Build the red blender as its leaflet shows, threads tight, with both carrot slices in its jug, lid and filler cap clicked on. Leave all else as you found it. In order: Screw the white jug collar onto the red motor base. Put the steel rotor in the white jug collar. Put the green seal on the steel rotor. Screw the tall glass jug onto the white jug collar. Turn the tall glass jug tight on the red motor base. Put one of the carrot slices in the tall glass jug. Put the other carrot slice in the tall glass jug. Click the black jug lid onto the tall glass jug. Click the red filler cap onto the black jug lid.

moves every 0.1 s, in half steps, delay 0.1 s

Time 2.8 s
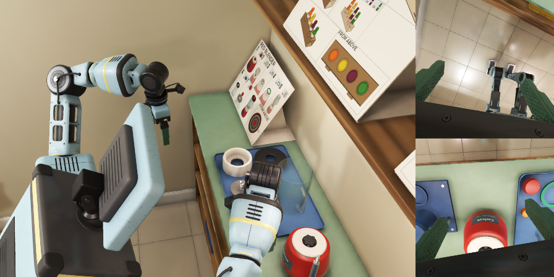C541 R532727413499600500465500594110e503695345 L459712502500600499535499406110e385671521

hold
R493508505 L498500500
R481520514 L495500497
R466534526 L489500496
R452548535 L485500495
R447556540 L483500494
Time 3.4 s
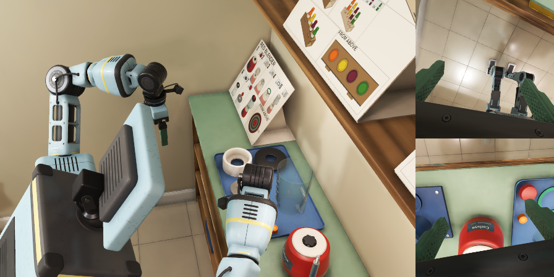C541 R525734418500600500465500594110e504697346 L456712501500600500535500406110e383672521

R445556540 L483500494
R445556540 L481500492
R445558542e503508525 L481500492
R445558542 L483500494
R445556540 L483500494
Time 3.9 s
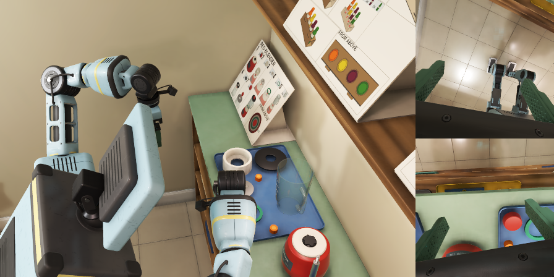C541 R510750429500600500465500594110e505701352 L451711499500600500535500406110e379672522

R445558540 L483500493
R445556540 L483500493
R452548535 L485500495
R464538527 L487500495
R478524516 L493500496
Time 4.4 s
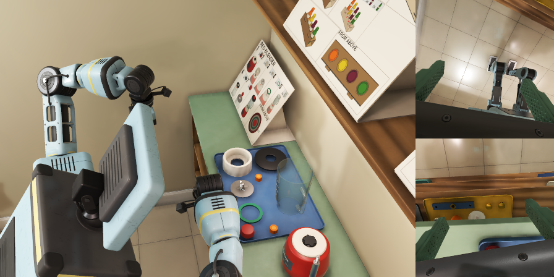C541 R497762438500600499465500594110e506705360 L447712497500600500535500406110e376673522

R491510506
hold
hold
R500498500 L500498502
R500490500 L498492500
R500480500e502502498 L498482500e495480495
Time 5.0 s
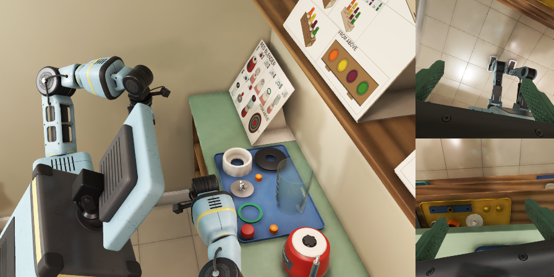C541 R495764440499600500465500594110e506706363 L447711497500600499535500406110e375673522

R500470500e502500498 L498470500e493464493
R500462500e500490498 L498462498500500498500e493454493
R500454500500500498500e498482500 L498456500e494452491
R500446500e496476499 L500446500e496448487
R500452500e496472501 L500450500e498452489
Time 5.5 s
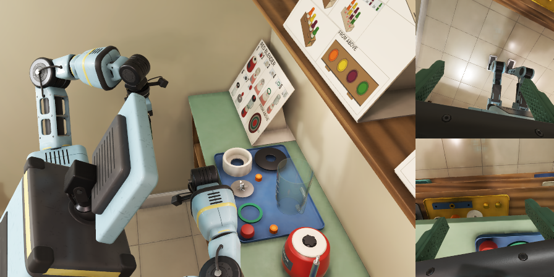C541 R495754440500600500465500594110e506704363 L446701497501600500535499406110e374664520

R500458500e496472501 L500458500e499456494
R500460500e496472501 L500462500e499458496
R500458500e496470501 L500460500e499456494
R502456500e494468501 L500456500e497456493
R500458500e496468501 L500456500e499456494
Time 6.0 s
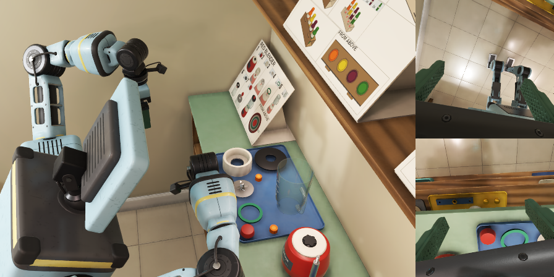C541 R495740440500600500465500594110e504694363 L446688497501600500535499406110e373649518

R500458500e494466501 L502456500e499456494
R500460500e496466499 L502460500e499458496
R500460500e496468499 L500462500e499458496
R500456500e494466501 L500456500e497456493
R500458500e494466501 L500456500e497456493
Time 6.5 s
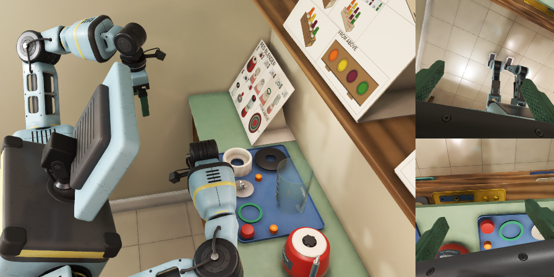C541 R495729440500600500465500594110e503685363 L446676497501600500535499406110e373637516

R500458500e494466501 L500458500e497456495
R500460500e494466501 L500460500e499456496
R500458500e494464501 L500460500e499456496
R500460500e494466501 L500460500e499456496
R500464500e494470501 L500464500e499456496
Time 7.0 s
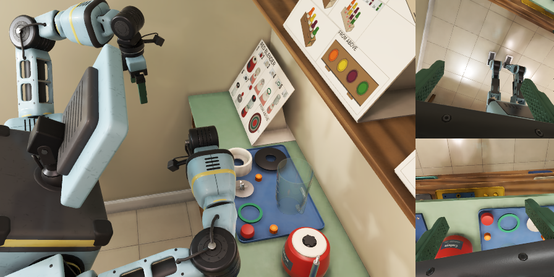C541 R495717439500600500465500594110e501675363 L446665497501600500535499406110e372625515

R500474500e494474501 L502472502e500458498
R502486500 L502484502500500502500e502472500
R502498500500500502500 L502498500
R500504500
L500498500
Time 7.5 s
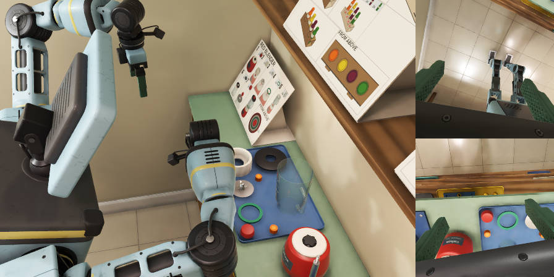C541 R495715440499600500465500594110e500672363 L447662497500600499535499406110e373619515

hold
hold
hold
B502502500
B505506499
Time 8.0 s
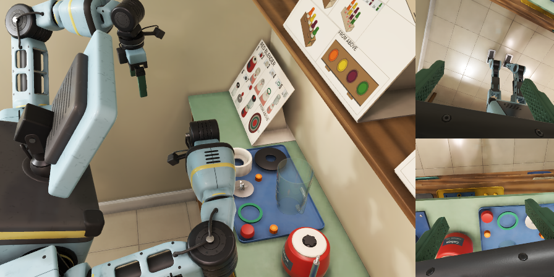C541 R495714440499600500465500594110e500672364 L447661497500600499535500406110e373619515

B509511498
B513515498
B516519497
B519523496
B521526496
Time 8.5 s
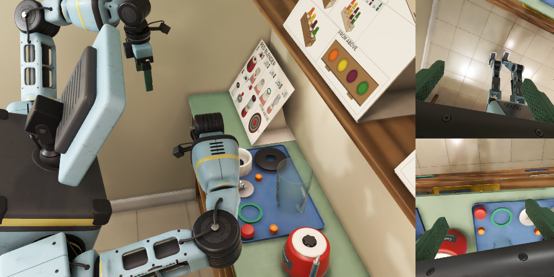C541 R499714449499600500466500594110e503672373 L452661507500600500534500406110e378619526

B524528496
B526531495
B528533495
B530535495
B531537494
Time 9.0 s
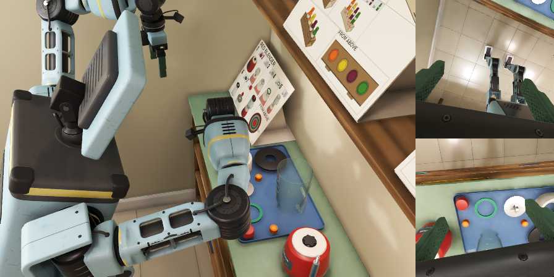C541 R508714468499600500467500595110e511672392 L461661527500600499532500405110e387619547

B532538494
B532538494
B532537494
B531537494
B530536494
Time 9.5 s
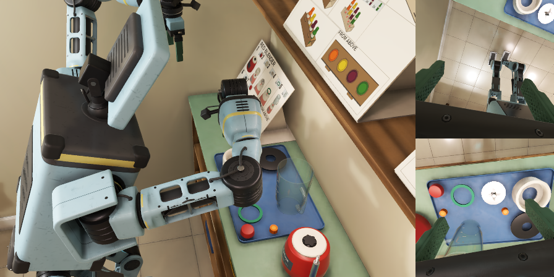C541 R519714491499600500470500595110e520672414 L473661551500600499530499405110e400619572

B530535495
B528533495
B526531495
B523528495
B520524496
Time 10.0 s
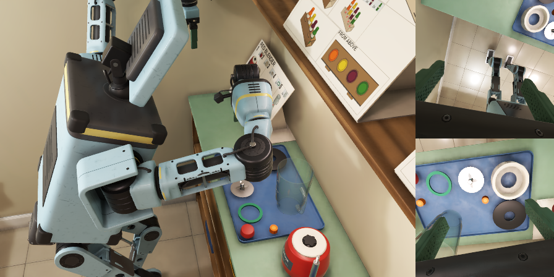C541 R528714510499600500471500596110e528672433 L484661571500600499528499404110e411619594

B518521497
B515518498
B512514498
B508510498
B504505499
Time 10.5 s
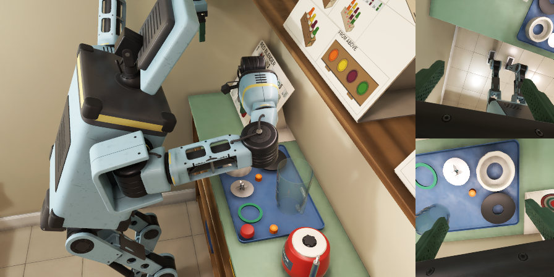C541 R533714520499600500472500596110e532672443 L490661581500600499527499404110e417619604

hold
hold
hold
hold
hold
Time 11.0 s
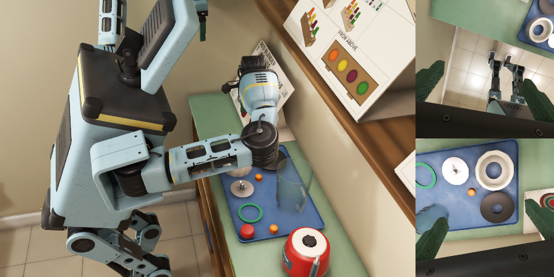C541 R533714520499600500472500596110e532672443 L490661581500600499527499404110e417619605

hold
hold
R496510502500500500460
R493524505500500500460
R487548510500500500460
R480566514
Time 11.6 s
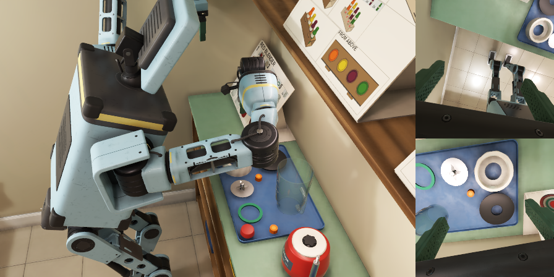C541 R532718521499600500472500596110e532675444 L490661581500600499527499404110e417619605

R478580516
R478588517
R478592516500500500460
R480588512500500500460
R487576507500500498474
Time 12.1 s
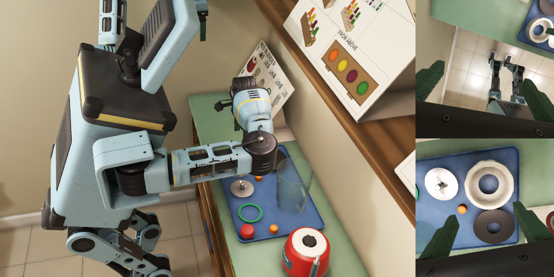C541 R526741525499600500473500596064e532687448 L490661581500600499527499404110e417619605

R491560505
R494540503
R498524502
R500512500
hold
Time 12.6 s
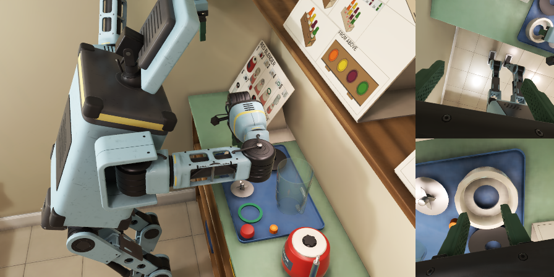C541 R524753526500600500473500596045e531693449 L490661581500600499527499404110e417619605

hold
hold
R502510502
R504522502
R502540502
R502552502
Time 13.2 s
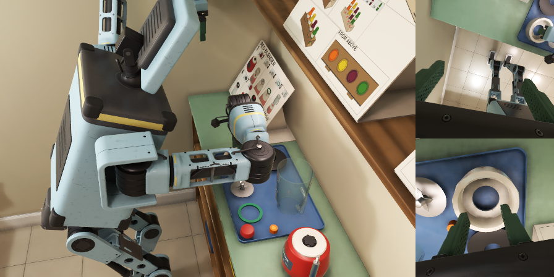C541 R525756526500600500473500596045e531695449 L490661581500600499527499404110e417619605

R500554502
R500544500502500500500
R500532500
R500520500500500500540
R500510500500500500540
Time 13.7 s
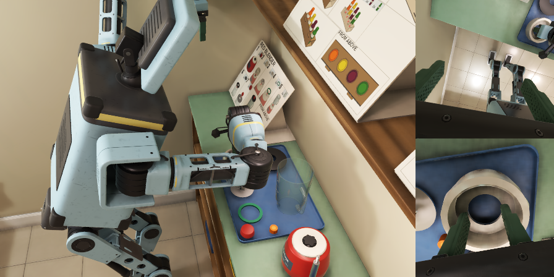C541 R525768526500600500473500596047e530701450 L490661581500600499527499404110e417619605

R500504500500500500534
R500502500
hold
hold
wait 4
R500488500
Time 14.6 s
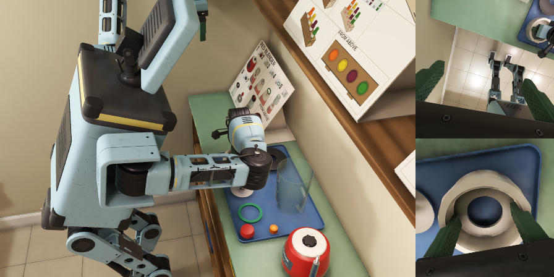C541 R525769526500600500473500596071e530701450 L490661581500600499527499404110e417619605

R500472500
R500442500
R500420498
R505408491
R509408477
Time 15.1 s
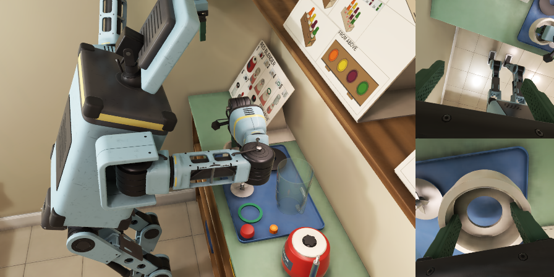C541 R525753525500600500473500596071e531693448 L490661581500600499527499404110e417619605

R513410461500502502500
R516412448500504502500
R519418438500504500500
R522424430e504454434
R525432424500504500500
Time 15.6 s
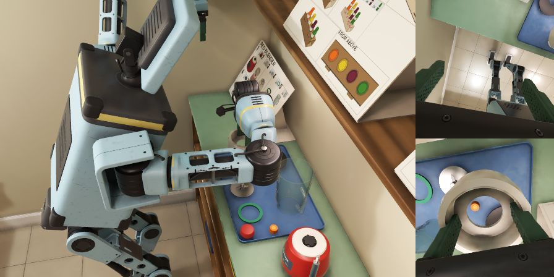C541 R530730511500600501475499597071e534680433 L490661581500600499527499404110e417620605

R526438418
R527446413498502502500
R529454409498504502500
R529462405
R529470405500502500500
